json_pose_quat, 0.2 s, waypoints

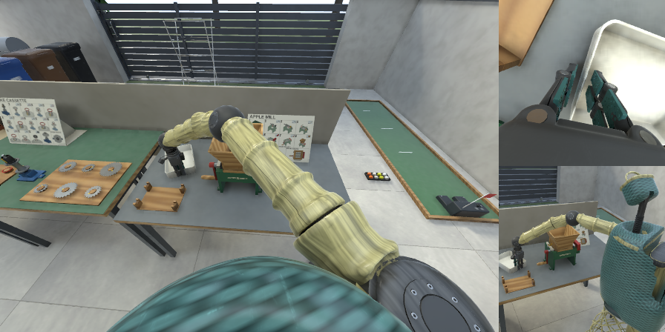R 912 147 41, 0 0 -100, 100 1 0, 28. Base. Head -19 46. Camera 127 -26 792, 66 -23 -72, -32 -95 0
{"arm": {"position": [0.912, 0.147, 0.041], "rotation": [0.000, 0.705, 0.709, 0.003], "gripper": 0.028}, "base": [0.000, 0.000, 0.000], "head": [-0.331, 0.799]}

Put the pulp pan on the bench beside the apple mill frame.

{"arm": {"position": [0.911, 0.148, 0.036], "rotation": [-0.002, 0.702, 0.712, 0.000]}, "base": [0.000, 0.000, 0.001]}
